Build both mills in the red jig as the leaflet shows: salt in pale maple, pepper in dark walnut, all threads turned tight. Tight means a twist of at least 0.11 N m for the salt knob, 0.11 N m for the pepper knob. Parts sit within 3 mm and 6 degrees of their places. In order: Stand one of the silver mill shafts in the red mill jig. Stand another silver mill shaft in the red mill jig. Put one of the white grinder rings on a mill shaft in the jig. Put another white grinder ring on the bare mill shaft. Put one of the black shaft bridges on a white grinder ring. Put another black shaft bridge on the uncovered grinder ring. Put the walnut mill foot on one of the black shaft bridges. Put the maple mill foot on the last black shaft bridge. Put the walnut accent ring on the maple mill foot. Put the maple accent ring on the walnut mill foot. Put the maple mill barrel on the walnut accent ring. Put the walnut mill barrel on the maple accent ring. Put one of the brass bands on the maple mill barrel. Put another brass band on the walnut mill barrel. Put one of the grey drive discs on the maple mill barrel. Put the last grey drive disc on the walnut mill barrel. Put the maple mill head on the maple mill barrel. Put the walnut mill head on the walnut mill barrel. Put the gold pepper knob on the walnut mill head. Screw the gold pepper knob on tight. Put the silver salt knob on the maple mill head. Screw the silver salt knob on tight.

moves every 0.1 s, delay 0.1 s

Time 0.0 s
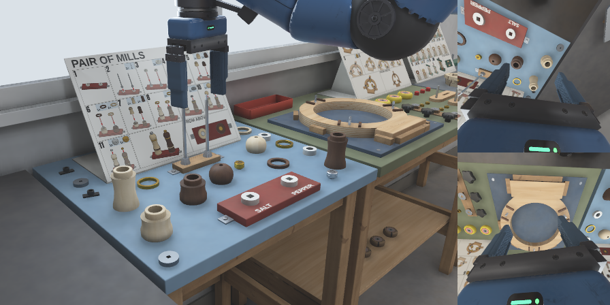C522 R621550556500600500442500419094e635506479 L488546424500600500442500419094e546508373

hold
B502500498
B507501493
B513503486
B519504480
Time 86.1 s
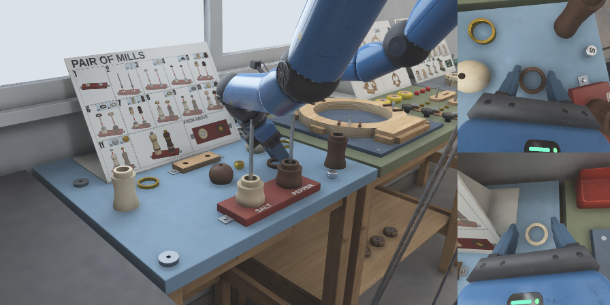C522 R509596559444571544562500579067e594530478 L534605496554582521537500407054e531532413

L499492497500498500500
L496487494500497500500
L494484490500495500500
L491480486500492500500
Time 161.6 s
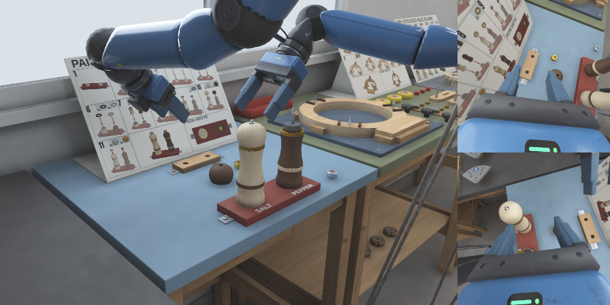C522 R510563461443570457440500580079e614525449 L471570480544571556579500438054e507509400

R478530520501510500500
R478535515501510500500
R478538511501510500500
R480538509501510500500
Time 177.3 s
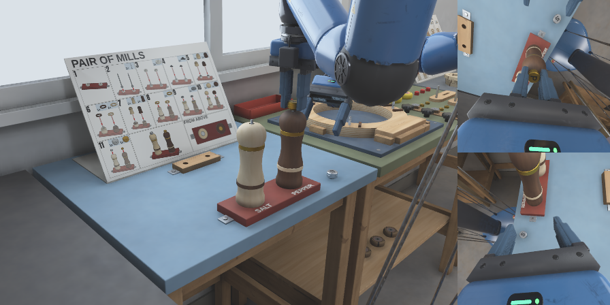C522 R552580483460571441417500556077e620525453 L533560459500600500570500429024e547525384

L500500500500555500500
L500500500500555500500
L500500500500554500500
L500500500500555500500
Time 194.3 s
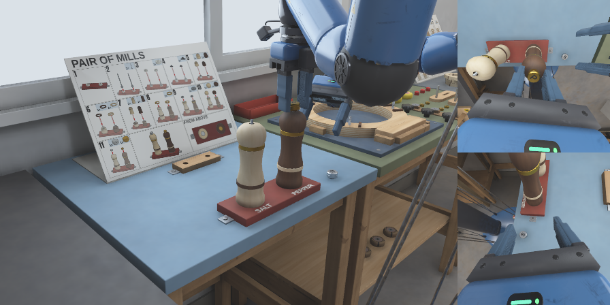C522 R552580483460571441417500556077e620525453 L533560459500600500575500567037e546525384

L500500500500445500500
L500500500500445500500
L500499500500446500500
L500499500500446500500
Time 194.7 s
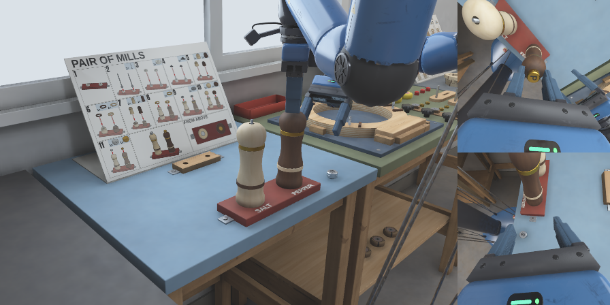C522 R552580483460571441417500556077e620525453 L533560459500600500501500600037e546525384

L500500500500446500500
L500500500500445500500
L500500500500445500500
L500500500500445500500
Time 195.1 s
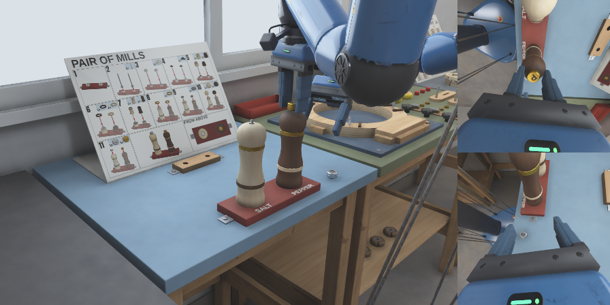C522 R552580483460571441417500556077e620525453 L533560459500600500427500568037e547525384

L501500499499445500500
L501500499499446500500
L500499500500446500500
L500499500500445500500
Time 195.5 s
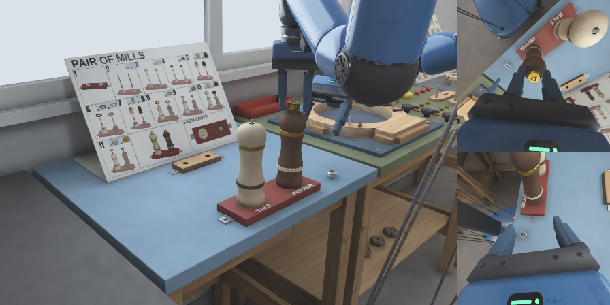C522 R552580483460571441417500556077e620525453 L533560459500600500400500492037e547525384

L500500500500445500500
L500500500500446500500
L500500500500446500500
L500500500500445500500
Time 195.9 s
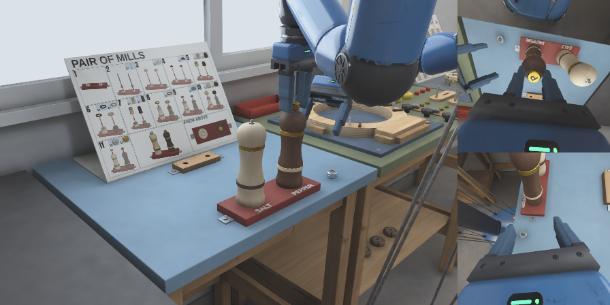C522 R552580483460571441417500556077e620525453 L533560459500600500439500421037e547525384

L500500500500445500500
L500499500500445500500
L500499500500446500500
L500500500500446500500
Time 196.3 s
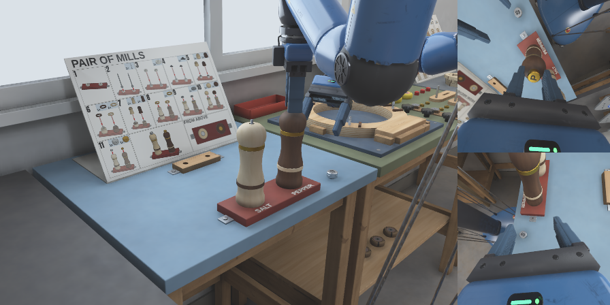C522 R552580483460571441417500556077e620525453 L533560459500600500518500402037e546525384

L500500500500445500500
L500500500500445501500
L500499500500445501500
L500499500500446500500
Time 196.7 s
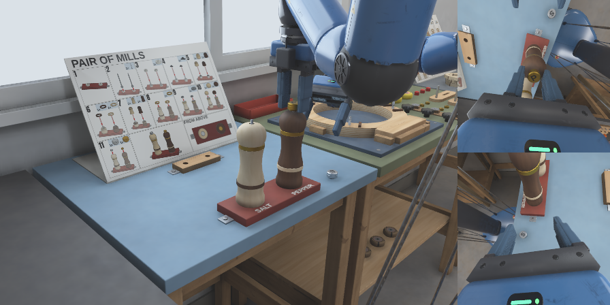C522 R552580483460571441417500556077e620525453 L533560459500600500585500447037e547525384

L500500500501449500478
L500500499500467500500
L500500499500486500500
L500500500
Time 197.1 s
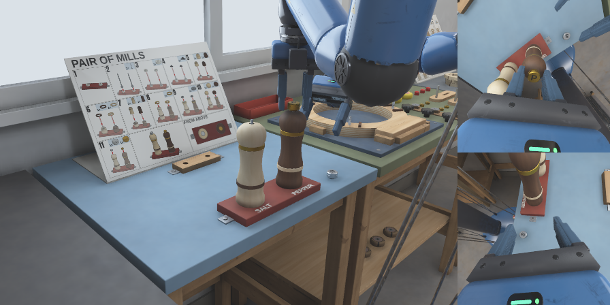C522 R552580483460571441417500556077e620525453 L533560459500600500600500496037e547525384

hold
hold
hold
hold
L500500500500523500500
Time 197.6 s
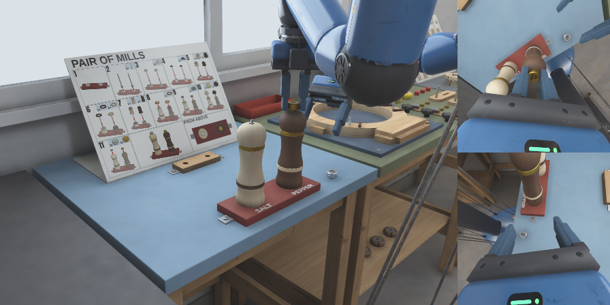C522 R552580483460571441417500556077e620525453 L533560459500600500600500496024e547525384

L500500500500546500500
L500500500500554500500
L500500500500554500500
L500500500500555500500
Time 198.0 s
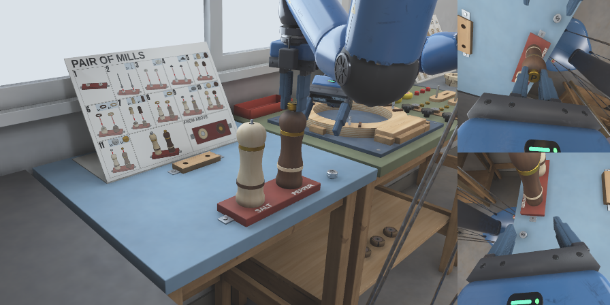C522 R552580483460571441417500556077e620525453 L533560459500600500570500429024e547525384

L500500500500555500500
L500500500500554500500
L500500500500555500500
L500500500500555500500
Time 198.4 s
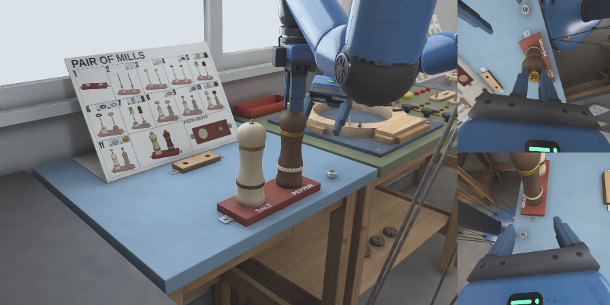C522 R552580483460571441417500556077e620525453 L533560459500600500494500400024e547525384

L500500500500555500500
L500500500500555500500
L500500500500555500500
L500500500500554500500
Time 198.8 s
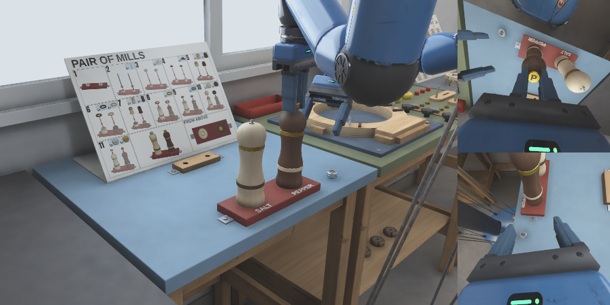C522 R552580483460571441417500556077e620525453 L533560459500600500422500437024e546525384

L500500500500554500500
L500500500500555501500
L500500500500555501500
L500500500500555500500
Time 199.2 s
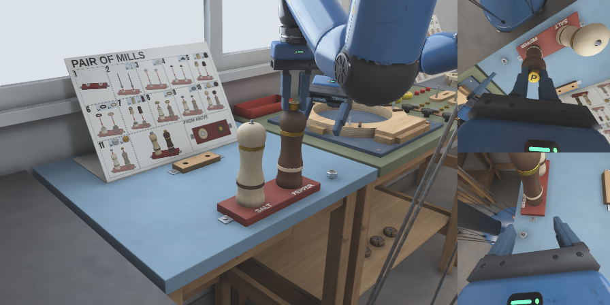C522 R552580483460571441417500556077e620525453 L533560459500600500401500516024e547525384

L500500500500554500500
L500500500500554500500
L500500500500555500500
L500500500500555500500
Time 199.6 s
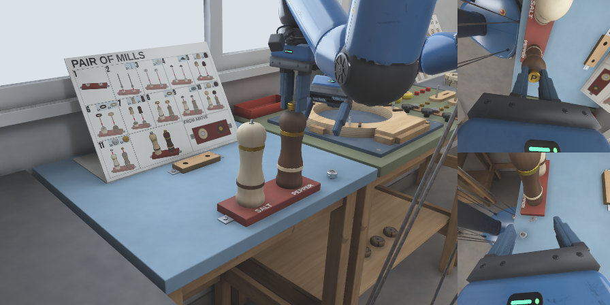C522 R552580483460571441417500556077e620525453 L533560459500600500445500583024e546525384

L500500500500554500500
L500500500501555500500
L500500500501555500500
L500500500500554500500
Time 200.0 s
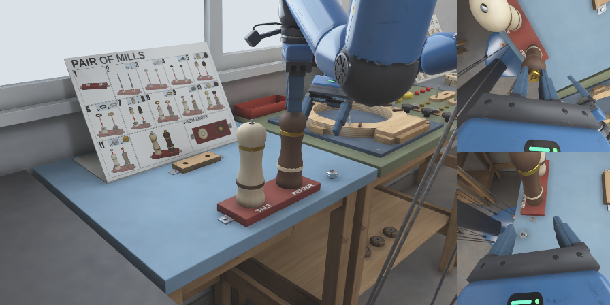C522 R552580483460571441417500556077e620525453 L533560459500600500524500597024e547525384

L500500500500555500500
L500500500500555500500
L500500500500551500513
L500500500500533500500
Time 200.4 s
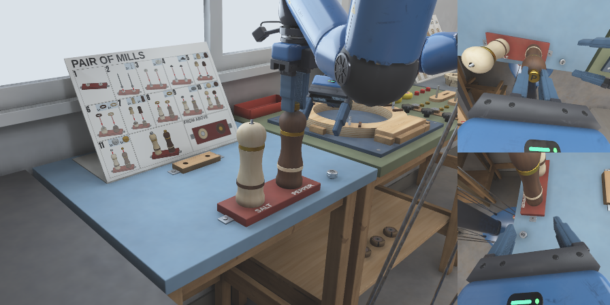C522 R552580483460571441417500556077e620525453 L533561459500600500587500549024e547525384

L500500500500514500500
L500500500500504500500
hold
hold
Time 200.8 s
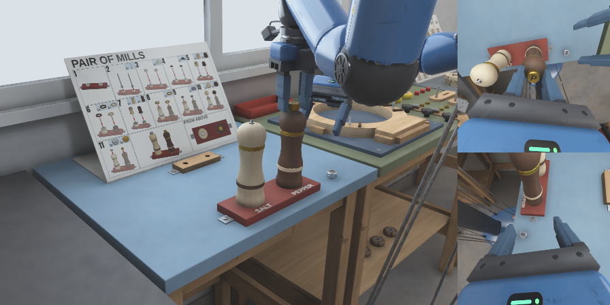C522 R552580483460571441417500556077e620525453 L533561459500600500593500538037e547525384

L500499500501478500500
L500499500501456500500
L500500499500448500500
L500500499499447500500
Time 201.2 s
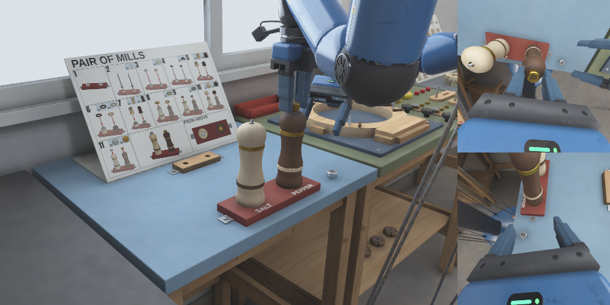C522 R552580483460571441417500556077e620525453 L533560459500600500561500579037e547525384

L500500500500448500500
L500500500500448500500
L501500500500448500500
L500499500500448500500
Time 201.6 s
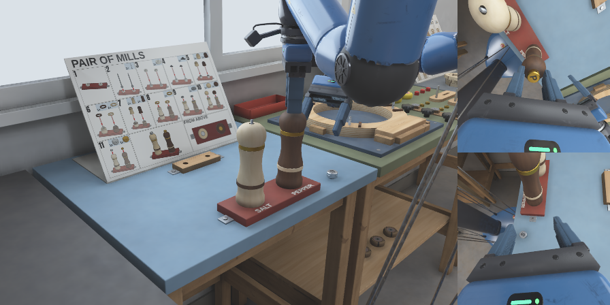C522 R552580483460571441417500556077e620525453 L533561459500600500486500599037e547525384

L500499500500448500500
L500500500500447500500
L500500500500447500500
L500500500500448500500
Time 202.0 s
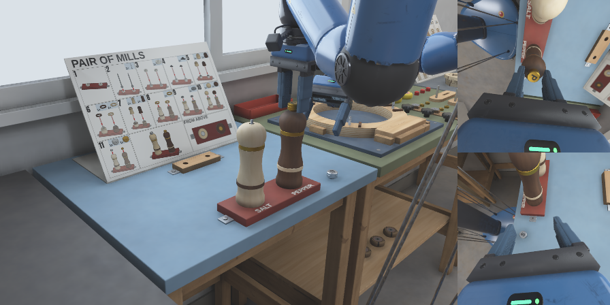C522 R552580483460571441417500556077e620525453 L533560459500600500419500559037e547525384

L500500500500448500500
L500500500500451500477
L500499499500468500500
L500499499500487500500
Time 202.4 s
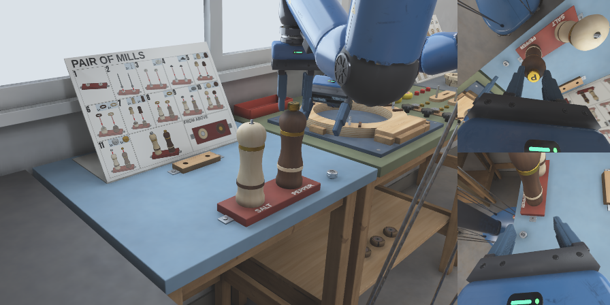C522 R552580483460571441417500556077e620525453 L533560459500600500400500496037e547525384

L500500500
hold
hold
hold
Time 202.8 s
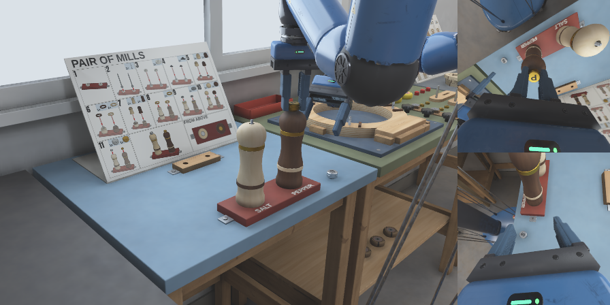C522 R552580483460571441417500556077e620525453 L533560459500600500400500494024e547525384

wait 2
L500500500500522500500
L500500500500544500500
L500500500500552500500
L500500500500552500500
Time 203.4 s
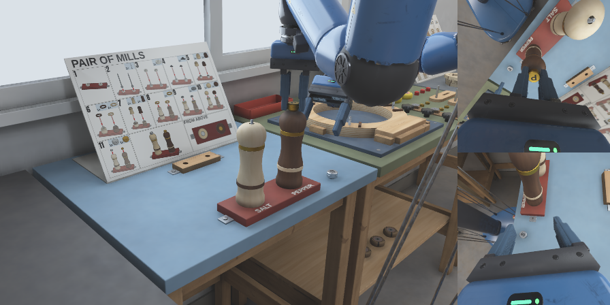C522 R552580483460571441417500556077e620525453 L533560459500600500411500545024e547525384

L500500500500552500500
L500500500500552500500
L500500500500552500500
L500500499500552500500
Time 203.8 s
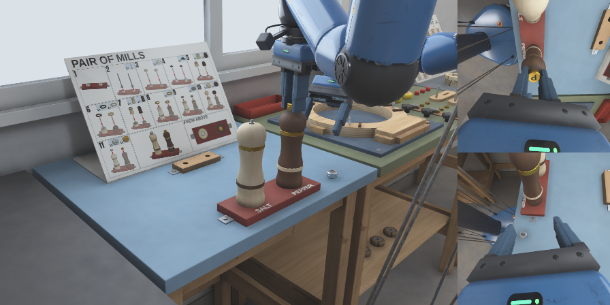C522 R552580483460571441417500556077e620525453 L533560459500600500469500595024e547525384

L500500499500553500500
L500500500500553500500
L500500500500552500500
L501500500500552500500
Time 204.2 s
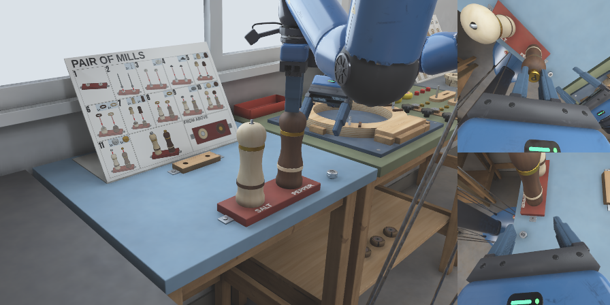C522 R552580483460571441417500556077e620525453 L533560459500600500546500589024e547525384

L501500500500553500500
L500500500500550500500
L500500500500533500500
hold
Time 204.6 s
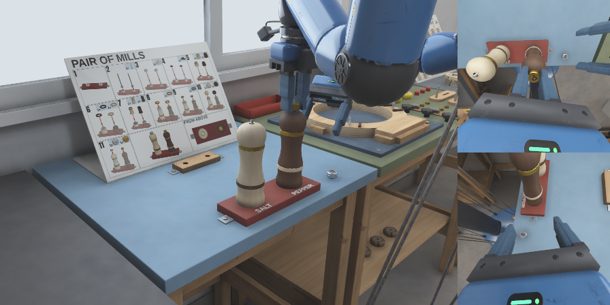C522 R552580483460571441417500556077e620525453 L533561459500600500591500541024e547525384

L500500500500497500500
L500500500500490500513
L500500500500492500500
hold
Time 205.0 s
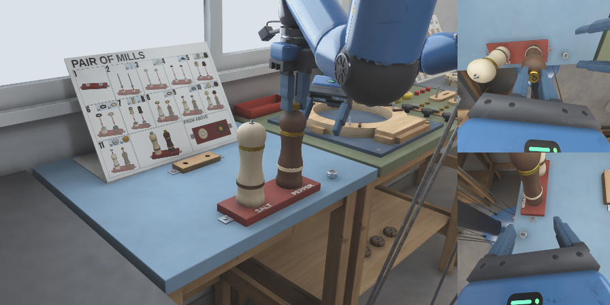C522 R552580483460571441417500556077e620525453 L533561459500600500588500548024e547525384

hold
hold
hold
hold
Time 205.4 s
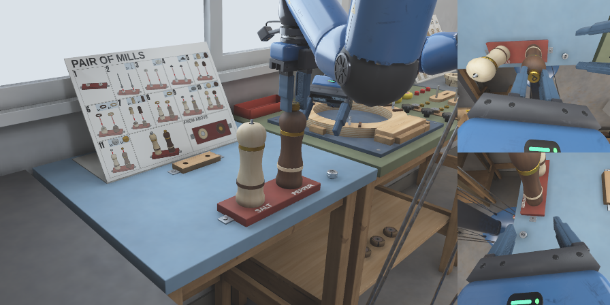C522 R552580483460571441417500556077e620525453 L533561459500600500588500548037e547525384

hold
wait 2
L502496496503500502500
R501500499501499499471 L504492493507500504500
R503505497505496497500 L506490490510500505500
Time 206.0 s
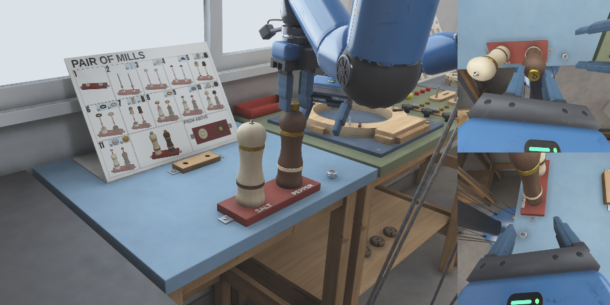C522 R552580483461571441417500555077e620525453 L534559458497600505588500548037e547525380

R506510495511493494500 L506489488510499506500
R509516492516490491500 L504489485508498505500
R511520490521487489500 L500490484505497503500
R511522491524485490500 L493494482502495501500
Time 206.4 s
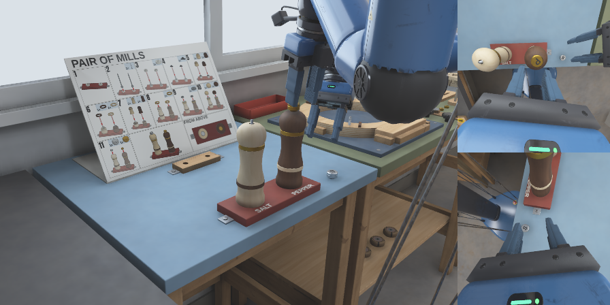C522 R555587480479587455409500542048e622526448 L536554452490598517586500551037e549526368

R511522492525485491500 L486497479499492499500
R510521493525486492500 L479499475498488499500
R509518493524486494500 L475500472498485499500
R507513495519489496500 L472502469498484499500
